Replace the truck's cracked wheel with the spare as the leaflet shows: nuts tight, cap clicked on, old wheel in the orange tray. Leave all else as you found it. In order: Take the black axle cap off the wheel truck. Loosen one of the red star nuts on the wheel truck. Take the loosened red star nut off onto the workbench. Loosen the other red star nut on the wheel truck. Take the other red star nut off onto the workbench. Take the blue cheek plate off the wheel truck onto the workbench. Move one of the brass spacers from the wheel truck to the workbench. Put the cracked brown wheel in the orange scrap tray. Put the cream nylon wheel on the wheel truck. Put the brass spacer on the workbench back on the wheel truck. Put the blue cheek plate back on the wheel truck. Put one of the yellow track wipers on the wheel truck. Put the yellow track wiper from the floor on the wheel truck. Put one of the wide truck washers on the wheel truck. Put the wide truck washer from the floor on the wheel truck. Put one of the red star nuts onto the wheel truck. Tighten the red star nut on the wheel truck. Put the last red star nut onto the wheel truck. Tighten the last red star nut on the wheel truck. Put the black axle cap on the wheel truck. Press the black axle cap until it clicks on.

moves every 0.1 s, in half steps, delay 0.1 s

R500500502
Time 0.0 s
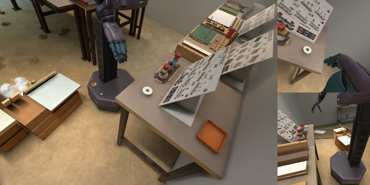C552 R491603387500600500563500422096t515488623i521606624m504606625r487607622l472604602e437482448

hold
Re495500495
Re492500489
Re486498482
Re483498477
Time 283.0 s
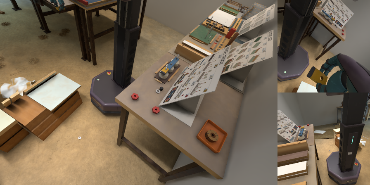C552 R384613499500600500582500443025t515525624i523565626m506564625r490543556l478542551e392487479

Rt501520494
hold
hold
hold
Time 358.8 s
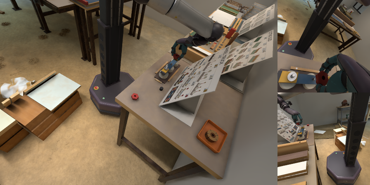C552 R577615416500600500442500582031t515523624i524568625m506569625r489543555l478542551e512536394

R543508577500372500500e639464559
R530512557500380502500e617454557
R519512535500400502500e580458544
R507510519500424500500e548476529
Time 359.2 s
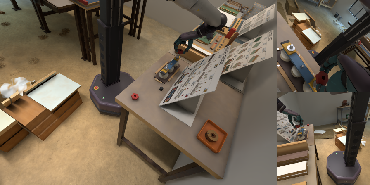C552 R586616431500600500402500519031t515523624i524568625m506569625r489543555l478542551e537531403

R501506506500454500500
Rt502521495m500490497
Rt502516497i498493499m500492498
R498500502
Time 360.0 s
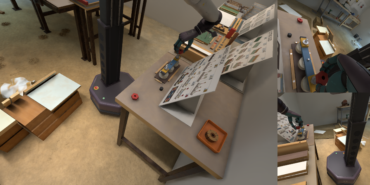C552 R587618433499600500401499484032t515522625i523569626m507570626r489543555l478542551e543528407

hold
hold
R494500499
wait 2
R496498499
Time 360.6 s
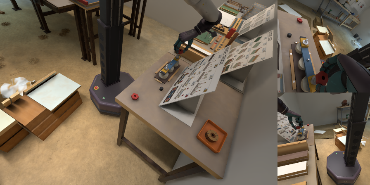C552 R587618433500600500401500484032t515522625i524569626m507569626r489543555l478542551e543528407

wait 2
R496502497
R496506497
R496510497
R496512499
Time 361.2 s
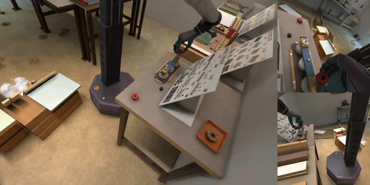C552 R587618432500600500401500484032t515522625i524569626m507569626r489543555l478542551e543528407

R496512499
R496512499
R498512500
R498514500
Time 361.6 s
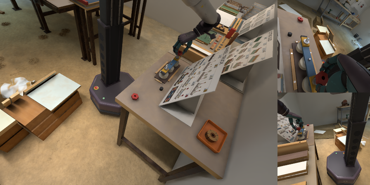C552 R587621432500600500401500484032t515522625i524568625m507569626r489543555l478542551e543529407

R498512500
R496510499
hold
R496502499
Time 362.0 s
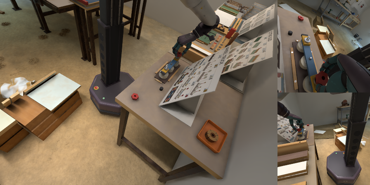C552 R587623432500600500401500484032t515522625i524568625m507569626r489543555l478542551e544530407

Rt501518496
Rt501520495i499492498m499491497
Rt502522494i499491497m499490496
Rt502523493i499490497
Rt502524493m500489496
Re517472509
Re524450514
Re533436521
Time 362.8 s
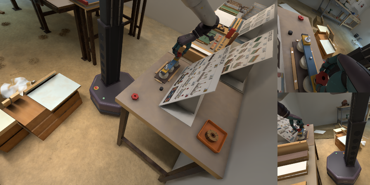C552 R587623432500600500401500484031t515522624i524568625m506568625r489543555l478542551e544529408

R496498499500514500500e526448518
R498498502500558500500
R498498502500602498500
R498500502500634498500
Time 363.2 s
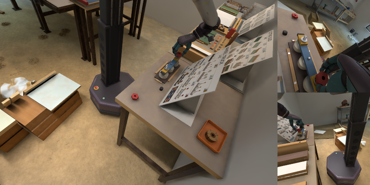C552 R587623432500600500400500502031t515522624i524568625m506569625r489543555l478542551e548521410

R498498502500644500500t502518496i498493498m500492497e419526446
R498498502502648500500t503520495i498492498m500491497
R498498502502648500500t503522494i498490498m499489496
R498498500500648498500t503524494m499488496
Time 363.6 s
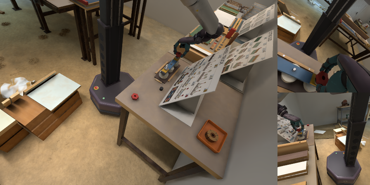C552 R586623433500600499434500575031t515522624i523568625m507569625r489543555l478542551e537524402

R498498500500648498500i499489497e370496447
R498498500500648498500
R498500500500648498500
R498500500500646498500
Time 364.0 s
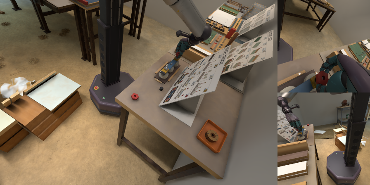C552 R586623433499600499515501599031t515523624i524568625m506569625r489543555l478542551e517523393

R498500500500644498500
R498500502500638498500
R498500502500634498500
R500498502500636498500e652372581
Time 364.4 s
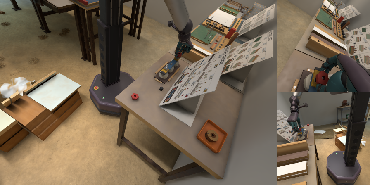C552 R587624433499600500583501555031t514523624i524568625m506569625r489543555l478542551e509509392

R498498500498640498500
R497498495496646499500e657446604
R495498495494648501500t506524493i498491498
R495498495494648501500
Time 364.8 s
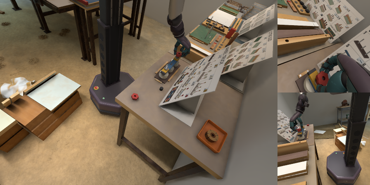C552 R587623433500600502597500476031t513522625i524567625m506569625r489543555l478542551e534492405

R494500497496648501500
R494500497496648501500e575530557
R494500499497648504500
R494500501499648504500t501524493m500491496e537546522
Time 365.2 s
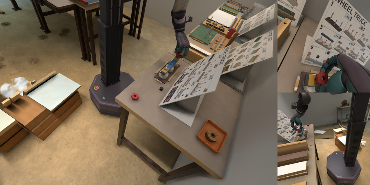C552 R587623432501600501544500410031t517522625i523567625m506568625r489543555l478542551e551493418

R494498501500648502500
R493500503500648502500
R493498503500648502500
R495498503502648502500e499564482
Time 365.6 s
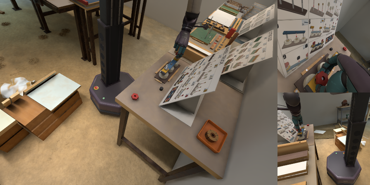C552 R587624432501600500460500408031t516522624i523567625m506568625r489543555l478542551e557501421

R495498503502648502500
R495498503502648500500
R495498503502648500500
R498498502502646500500
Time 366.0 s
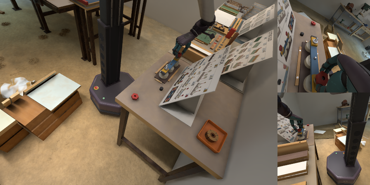C552 R587624432501600499404500472031t515522624i523568625m506568625r489543555l478542551e555511417

R498500502502646500500e434548440
R498500502502646500500t501524493i499490497m500490497
R498498502502648500500
R498498500500648498500
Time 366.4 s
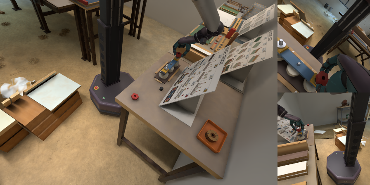C552 R586624433500600499417500555031t515522624i523568625m506569625r489543555l478542551e545518407

R498498500500646498500
R498498500500646498500
R498500500500646498500e368500446
R498498500500646498500
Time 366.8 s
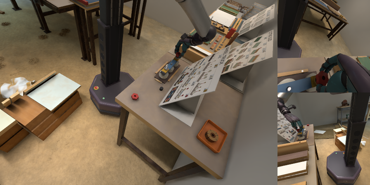C552 R586624433500600499488501599031t514523624i524568625m507569625r489543555l478542551e527519397

R498498498500644498500e389478470
R498498498500640498500
R498500500500636498500
R498500502500634498500t504523494i498489497m499488496
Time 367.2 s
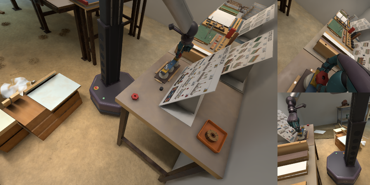C552 R586624433499600500567501575031t514523624i524568625m507570625r489543555l478542551e509515391

R498498502500630498500
R498498498498616498500e651396587
R497498495496578499500
hold
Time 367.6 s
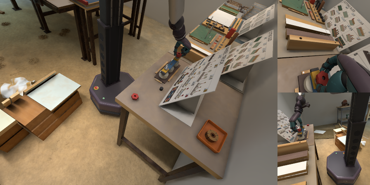C552 R587624433500600502599500511031t515523624i523568625m506569625r489543555l478542551e525496399

Rt503522494
Rt501517496i499492498m500491497
Rt501519495i499490498m500490497
hold
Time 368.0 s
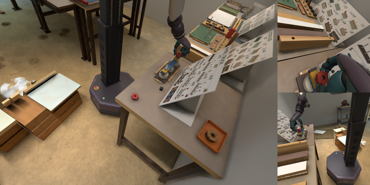C552 R587624433500600501600500500031t516523624i524569625m506569625r489543555l478542551e532492404

Rt500509499i499495499m500495499
R496498499t500499500i499500500m499500500
R498496502500470500500t500497500i500503500m500502500
R497498504500428500500t500496500i500504500m500504500
R495498503500396500500t499492500i500509500m500509500r500499502l500499501
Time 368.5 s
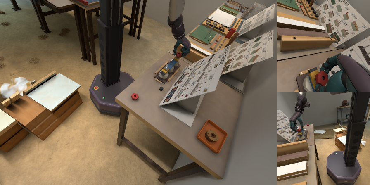C552 R587624433500600501600500508036t516520624i523571626m506571626r489543555l478542551e531492404

R495500495498384500500t499492500r500498506l501498505
R496498489496382499500t499496500r500499505l501499504
R496496487496374497500i500501500r500499507l501498504e425656475
R497496493500364498500t500501500l501498503e500620500
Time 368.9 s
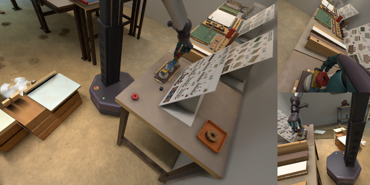C552 R587624433499600499573501568052t515513625i523579626m506580626r490541561l478540555e507511391

R498498498502358500500r500499504l501499503
R500498502502354500500
R499498504502354500500l500500501
R497498504502352500500r500500501l500500501
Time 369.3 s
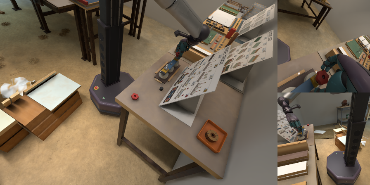C552 R587624432501600499500501600051t515514625i523579626m506580626r490540565l479539558e512528392

R497498504500352502500
R498496502500352502500l500501501
R498496502498352502500
R498498502498354502500
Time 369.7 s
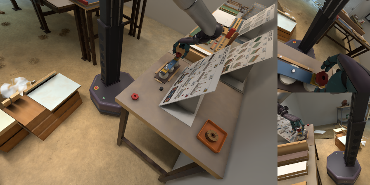C552 R586624432501600500425501566051t515514625i523579626m506580626r490540566l478539559e533528400

R498498502498354502500
R498498502498352502500
R498498502498352502500
R500496500498352502500e538454532
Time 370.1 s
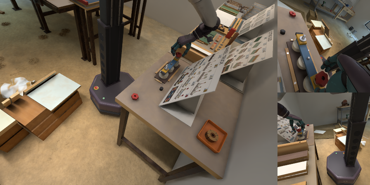C552 R586624432501600500401501487051t515514625i523579626m506580626r490540566l478539559e546523409

R500496500498354502500
R498496500498354502500
R498498502498354502500
R496498501498356500500e492440501
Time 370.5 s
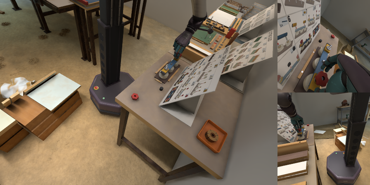C552 R587624432500600500446500416051t515514625i523579626m506580626r490540566l478539559e551514413

R497498504500356500500
R495498503500356500500
R495498503500356500500e460440480
R495498503500356500500
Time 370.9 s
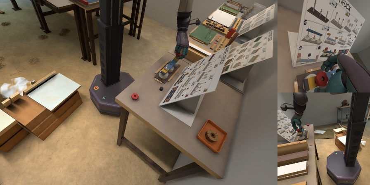C552 R587624432500600500528500404051t515514625i523579626m506580626r490540566l478539559e549504413

R495498503500356500500e433452462
R495498503500356498500
R496498501502356498500
R494498501502354498500
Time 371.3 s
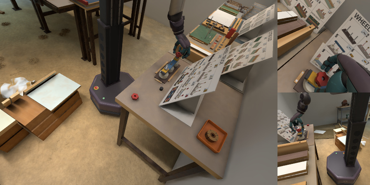C552 R587624433500600500591500457051t515514625i523579626m506580626r490540566l478539559e540495408

R492498499500354500500
R490500497500354500500
R491500491498356500500e363618429
R494498485498358498500e402632451
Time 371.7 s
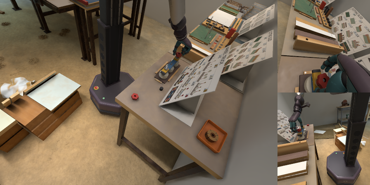C552 R587624435499600500591501542051t515514625i523579626m506580626r490540566l478539559e521498397

R498496488500358498500e467618479
R501496494502358498500e530592500
R502498498502356500500
R502498500504356503500
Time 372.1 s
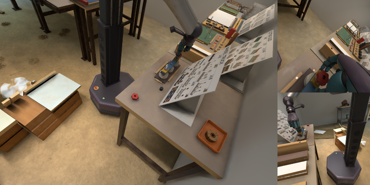C552 R586624432500600498529502596051t515514625i523579626m506580626r490540566l478539559e511517392

R502496500502356502500
R502496502502356502500
R502496502502356502500e616508561
R502498502500356502500e599512559
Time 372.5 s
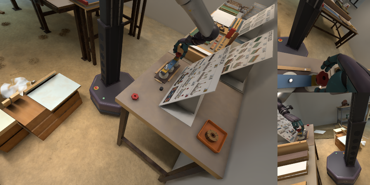C552 R586624432501600500447501585051t515514625i523579626m506580626r490540566l478539559e529522398

R502498502500356502500
R500498502498362502500
R500498502498398502500
hold
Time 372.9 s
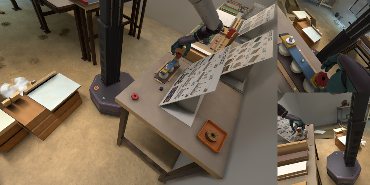C552 R586624432501600500402501518051t515514625i523579626m506580626r490540566l478539559e545522407

R500498502500480502500
hold
hold
hold
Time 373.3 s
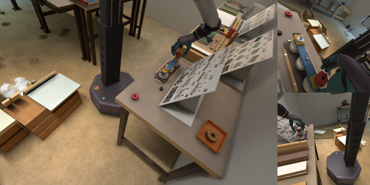C552 R587624433500600500400500503051t515514625i523579626m506580626r490540566l478539559e549520410

hold
Rt500505500i500495500m500495500
Rt500512500i500488500m500487500
Rt500512500i500487500m500487500
Rt500511500i500494500m500492500
